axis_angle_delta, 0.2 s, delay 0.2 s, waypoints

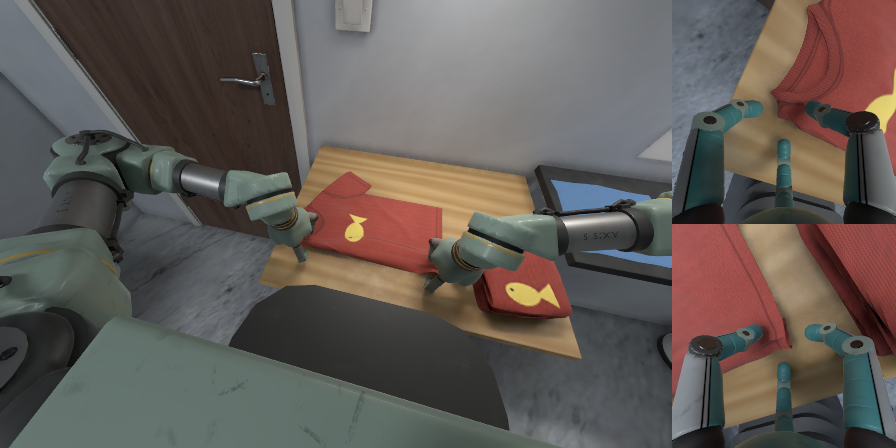R 395 -155 829, 26 0 -97, -83 -51 -22, 56, tips 0 -36 147, 31 18 147, -31 18 147. L 395 190 831, 27 0 -96, 84 -49 23, 56, tips 0 36 147, 31 -18 146, -32 -18 146. Base. Camera 97 19 1350, 57 15 -81, 25 -97 0

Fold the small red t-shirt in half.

right position: -0.2 0.0 0.6; rotation: 0.20 0.98 0.00 1.1; gripper: 5.6; thumb: 0.0 0.0 0.0; index: 0.1 0.1 0.0; middle: 0.0 0.0 0.0
left position: -0.2 0.0 0.4; rotation: 0.04 1.00 -0.02 1.5; gripper: 5.6; thumb: 0.0 0.0 0.0; index: 0.0 0.0 0.0; middle: 0.0 0.0 0.0
base: 0.0 0.0 0.0
